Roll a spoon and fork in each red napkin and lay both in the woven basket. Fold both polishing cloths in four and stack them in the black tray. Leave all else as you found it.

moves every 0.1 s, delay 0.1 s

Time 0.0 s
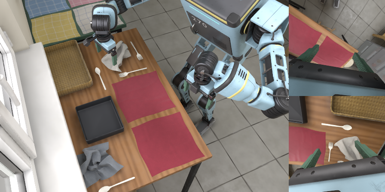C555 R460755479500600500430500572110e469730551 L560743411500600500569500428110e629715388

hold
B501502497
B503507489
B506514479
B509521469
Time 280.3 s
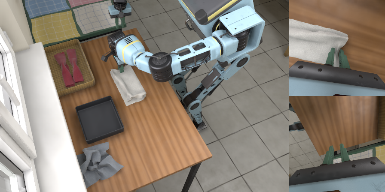C555 R471760541492600497407491465020e480713620 L473789489501600496459504591015e523718434

hold
L501503498500499499495
hold
L501504499500500500500
hold
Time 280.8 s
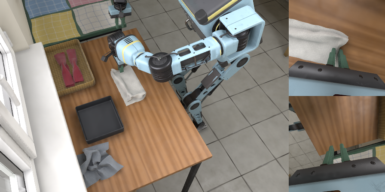C555 R471760541492600497407491465020e480713620 L474789488502600496458504591010e523718434

L501503499500500500497
hold
L501504499
hold
hold
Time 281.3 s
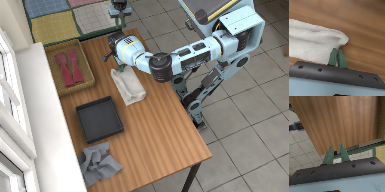C555 R471760541492600497407491465020e480713620 L474789488501600496458504591006e523718433

hold
hold
L501503498
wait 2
L501504499500500499495
hold
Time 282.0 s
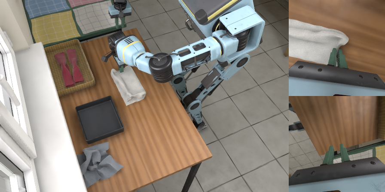C555 R471760541492600497407491465020e480713620 L474789488501600496458504591006e524718433

hold
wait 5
L501497499500500500500
L501490498501500500500
L501481497502500501500
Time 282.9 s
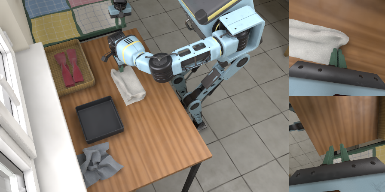C555 R471760541492600497407491465020e480713620 L474789488502600496458504591003e524718433

L502475496503500501500
L502474495
L503475494501500500500e503484489
L504477491501500500500
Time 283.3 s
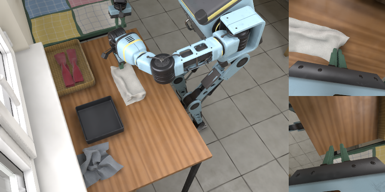C555 R471760541492600497407491465020e480713620 L475779486500600499458501591003e525714428

L505478488
L506479485
L507479483
L508480481
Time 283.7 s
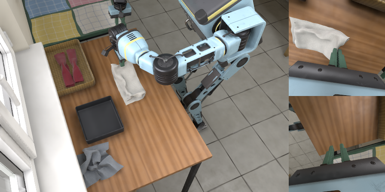C555 R471760541492600497407491465020e480713620 L477769481500600500458500591003e527708422

L509481481
L508485482
L506490486
L503495493
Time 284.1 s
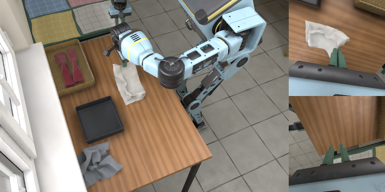C555 R471760541492600497407491465020e480713620 L480761473500600500458500591003e531704415

hold
hold
L500501500
hold
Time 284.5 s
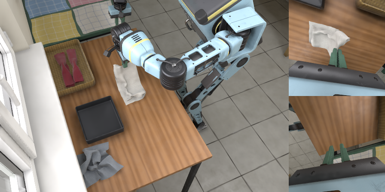C555 R471760541492600497407491465020e480713620 L481760471500600500458500591003e533704413

hold
hold
L500501499
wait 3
L502494496500498501500
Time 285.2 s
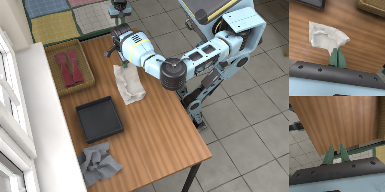C555 R471760541492600497407491465020e480713620 L481761471500600500458500591003e533704413

L504487490500497501500e506489492
L507481484500496501500
L508477481500495501500
L508476481499494501500
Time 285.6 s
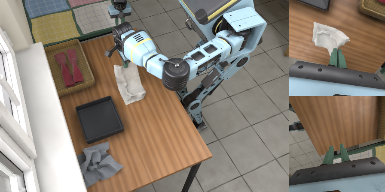C555 R471760541492600497407491465020e480713620 L483756467499600500455499589003e535700410

L507475481499494501500
R500500500 L508477482500494501500
L507478483500494501500
L506479483499494501500
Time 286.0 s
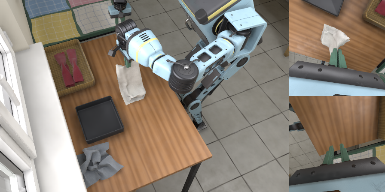C555 R471760541492600497407491465020e480713620 L486745459497600499447499585003e541696403

L506479484499494501500
L506480485500493501500
L505480486500491502500e512487491
L503481486500488503500
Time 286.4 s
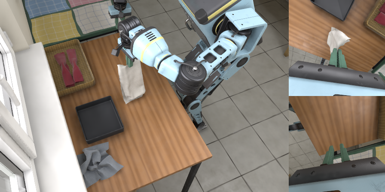C555 R471760541492600497407491465020e480713620 L489736452495600498439498579003e546692399

L501481486500487504500
L500480486500487504500
L499482487500487503500
L498483487500486504500
